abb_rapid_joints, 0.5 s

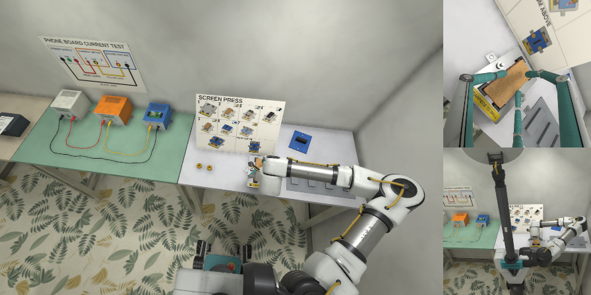R joints 103 49 -111 128 -131 74 -27, 532 -156 45, 60 -3 -80, 34 -89 29, 51, tips 0 -33 199, 24 14 198, -29 20 199. Torso joints 334. Base. Camera 85 -1 993, 50 5 -87, 10 -100 0
MoveAbsJ [103.0,49.1,-110.8,128.2,-131.1,73.5,-27.3], vmax, fine, tool0;
g_MoveTo 51.2;
Set_thumb [0.0,-33.0,199.3];
Set_index [24.2,14.0,198.3];
Set_middle [-29.0,19.6,199.2];
Set_torso [334.1];
Set_base [0.0,0.0,0.0];

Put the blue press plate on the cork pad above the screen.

MoveAbsJ [103.1,49.2,-110.7,128.0,-130.8,73.4,-27.6], vmax, fine, tool0;
g_MoveTo 66.7;
Set_thumb [0.0,-40.0,199.3];
Set_index [34.2,20.0,199.3];
Set_middle [-35.3,19.6,200.1];
Set_base [-0.1,-0.1,0.0];
